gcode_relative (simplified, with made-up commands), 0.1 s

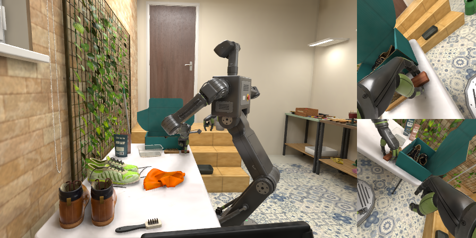R 300 -295 136, -5 8 -100, 82 58 0, 14, tips 15 26 124, 15 68 125, 6 43 74, -10 40 66, -22 39 60. L 351 -2 17, 4 -5 -100, -56 83 -6, 36, tips 15 -19 124, 24 -70 125, 6 -70 125, -10 -40 66, -22 -39 59. Base. Camera -436 1381 467, 52 -84 -13, -85 -53 2

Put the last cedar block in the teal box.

T1 G91 G1 X0.0 Y0.0 Z0.0 A0.0 B0.0 C0.0 S14.1
T2 G91 G1 X0.0 Y0.0 Z0.0 A0.0 B0.0 C0.0 S16.1
T2 M100 (thumb) 0.0 -1.2 0.1
T2 M100 (index) 0.0 1.3 0.0
T2 M100 (middle) 0.0 1.0 0.0
